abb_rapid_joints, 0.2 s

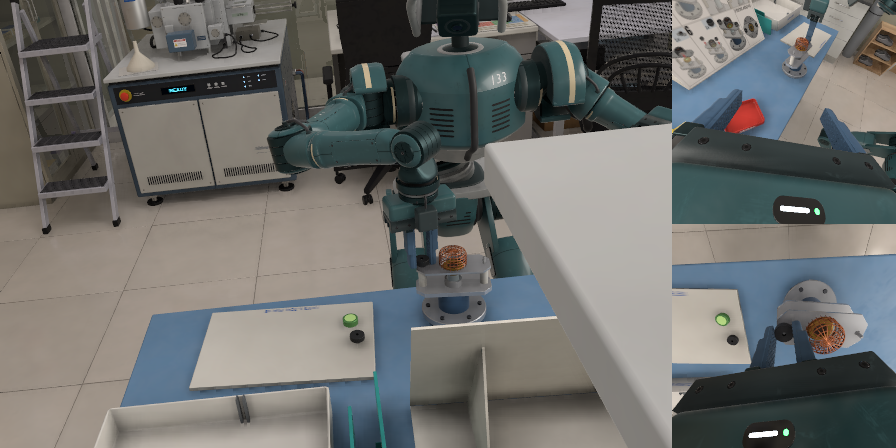R joints 95 33 -80 79 -88 103 -142, 532 -181 115, -1 0 -100, -16 99 1, 24. L joints 41 47 -5 110 -78 85 -29, 463 206 205, 32 -83 -46, -94 -34 -4, 110. Torso joints 315. Camera 1476 -317 719, -88 0 -48, 6 99 -10
T_ROB_R: MoveAbsJ [94.5,33.0,-80.0,79.4,-88.0,103.1,-142.5], vmax, fine, tool0;
T_ROB_R: g_MoveTo 23.6;
T_ROB_L: MoveAbsJ [41.0,46.7,-4.5,109.6,-78.4,85.0,-29.0], vmax, fine, tool0;
T_ROB_L: g_MoveTo 110.0;
Set_torso [315.5];

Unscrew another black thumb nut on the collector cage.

T_ROB_R: MoveAbsJ [94.3,33.3,-79.7,79.6,-88.1,102.8,-149.6], vmax, fine, tool0;
T_ROB_R: g_MoveTo 16.0;
T_ROB_L: MoveAbsJ [41.1,46.7,-4.6,109.6,-78.4,85.0,-29.0], vmax, fine, tool0;
